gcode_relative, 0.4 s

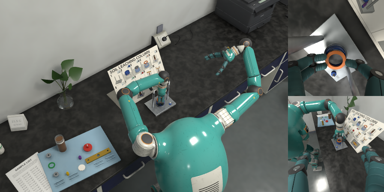R 417 -379 1145, 9 83 -55, 100 -8 4, 126, tips 0 -75 146, 12 74 147, -12 74 147. L 486 -70 872, 2 1 -100, 89 -45 1, 40, tips 0 29 130, 12 -28 130, -12 -27 131. Base. Camera -676 599 2467, 59 -28 -76, -40 -92 2

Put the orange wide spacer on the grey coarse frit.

T2 G91 G1 X-0.5 Y-0.3 Z-7.2 A0.6 B-0.2 C0.0 S25.6
